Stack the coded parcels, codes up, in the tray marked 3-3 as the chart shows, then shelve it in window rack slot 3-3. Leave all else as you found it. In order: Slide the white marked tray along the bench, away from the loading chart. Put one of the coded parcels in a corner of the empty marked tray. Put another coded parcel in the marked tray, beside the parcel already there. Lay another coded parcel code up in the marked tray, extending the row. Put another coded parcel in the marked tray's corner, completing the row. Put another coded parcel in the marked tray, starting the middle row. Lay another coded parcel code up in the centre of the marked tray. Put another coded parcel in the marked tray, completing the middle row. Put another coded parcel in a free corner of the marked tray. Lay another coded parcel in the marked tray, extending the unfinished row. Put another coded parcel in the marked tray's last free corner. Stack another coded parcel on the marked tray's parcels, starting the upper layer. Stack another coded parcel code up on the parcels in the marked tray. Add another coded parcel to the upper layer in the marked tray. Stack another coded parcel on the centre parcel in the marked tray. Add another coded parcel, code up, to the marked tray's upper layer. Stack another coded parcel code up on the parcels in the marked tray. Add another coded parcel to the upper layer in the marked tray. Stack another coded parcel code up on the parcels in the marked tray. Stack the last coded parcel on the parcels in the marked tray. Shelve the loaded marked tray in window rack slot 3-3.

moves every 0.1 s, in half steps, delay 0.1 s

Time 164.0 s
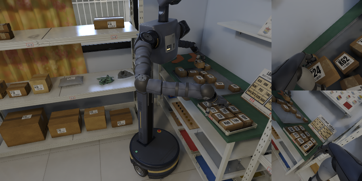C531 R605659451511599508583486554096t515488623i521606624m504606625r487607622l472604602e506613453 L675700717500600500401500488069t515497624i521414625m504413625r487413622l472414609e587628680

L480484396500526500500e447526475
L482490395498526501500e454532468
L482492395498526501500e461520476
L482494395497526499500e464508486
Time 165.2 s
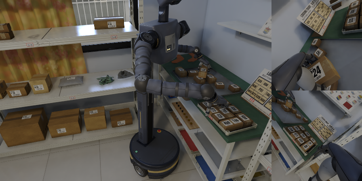C531 R605659451511599508583486554096t515488623i521606624m504606625r487607622l472604602e506613453 L661695646500600501412500547069t515497624i521414625m504413625r487413622l472414609e563635671

L480498396498524501500
L480498396498526501500
L480500396500526500500e514524480
L481500398500524500500e516530475
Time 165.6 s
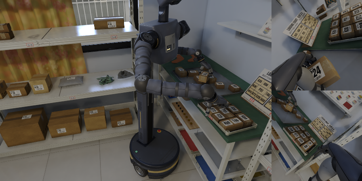C531 R605659451511599508583486554096t515488623i521606624m504606625r487607622l472604602e505613453 L656695622500600501422499563069t514497624i521414625m504413625r487413622l473414609e566639667

L481500398497524499500e522530478
L480500396497526499500e531526482
L478502397500526500500e540524486
L478502397500524500500
